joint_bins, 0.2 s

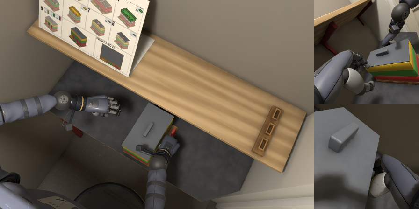R joints 6 3 -27 67 -21 -33 43, 506 -86 802, 10 6 -99, 100 -1 10, 15, tips 15 25 124, 15 66 125, 6 43 69, -10 41 61, -21 40 55. L joints 18 51 -53 91 118 -22 -80, 470 170 954, 22 -34 -91, -49 77 -41, 37, tips 15 -21 124, 21 -73 125, 4 -73 125, -13 -73 122, -28 -75 109. Torso joints 930. Base. Camera 226 -166 2115, 31 16 -94, 51 -86 3

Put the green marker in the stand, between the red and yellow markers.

128 127 129 125 126 131 129 0 128 131 128 128 126 128 128 128 129 128 128 129 128 128 128 128 128 128 128 128 128 128 98 128 128 128 128 128 128 128 128 128 128 128 128 128 128 128 128 128 128 128
